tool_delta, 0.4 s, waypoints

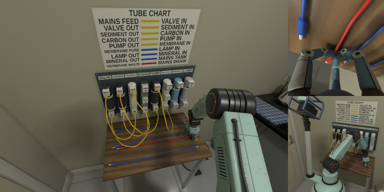R 364 737 494, 17 98 7, -19 -4 98, 0, tips 0 -12 132, 2 1 131, -8 5 131. Base. Head -8 36. Camera 1547, 0 59 81, 100 0 0

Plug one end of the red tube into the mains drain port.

R490501443500499497505t500514490i481489483m516491486 E500500
